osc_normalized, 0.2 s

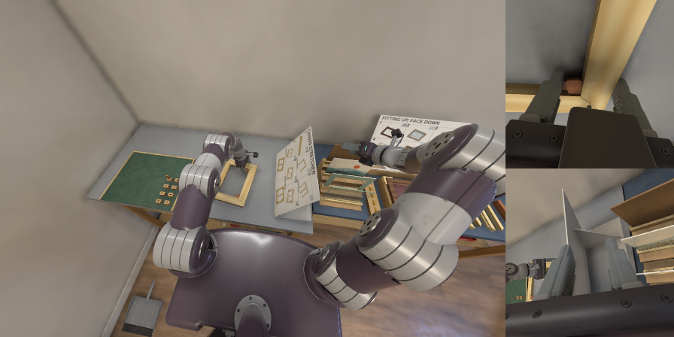R 525 -317 347, 69 39 -62, 4 -87 -50, 40. L 589 136 22, 11 -22 -97, 98 -14 14, 63. Base. Camera 14 10 879, 55 9 -83, 15 -99 0

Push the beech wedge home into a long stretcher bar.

[-0.002, 0.002, 0.001, 0.000, 0.000, 0.000, 0.15, 0.012, 0.001, -0.002, 0.000, 0.000, 0.000, -0.20, 0.000, 0.000, 0.000]
